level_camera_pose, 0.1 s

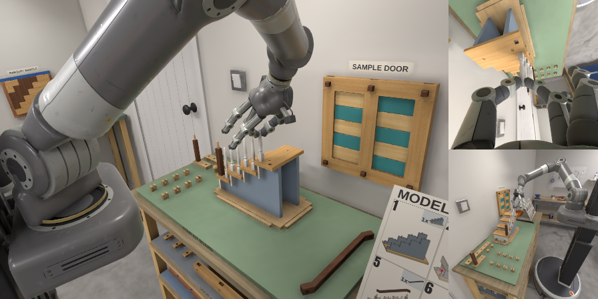R 71 321 828, -25 86 44, -93 -8 -36, 1, tips 0 -15 175, 30 96 176, 0 10 178, -30 96 176. Base. Camera 647, -4 41 91, 99 11 0
R518580457475586544407492464001t500500500i500500500m500500500r500500500 B500500500

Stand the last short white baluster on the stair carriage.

R518581457475586544407492464000t500511495m500482492
